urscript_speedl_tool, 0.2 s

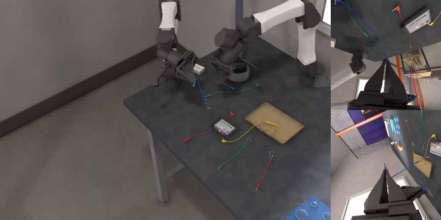R 6 1090 1241, 74 13 -66, 1 98 20, 4. L 123 1182 1331, -57 82 -4, -15 -16 -98, 6. Camera 1343, -6 70 71, 100 9 0

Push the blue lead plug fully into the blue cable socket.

speedl(in_tool([-0.232, -0.013, 0.129, -0.06, -1.02, -0.22]), a=5) # right
rq_move(255) # right
speedl(in_tool([0.057, -0.010, -0.209, 0.02, -0.47, 1.05]), a=5) # left
rq_move(255) # left
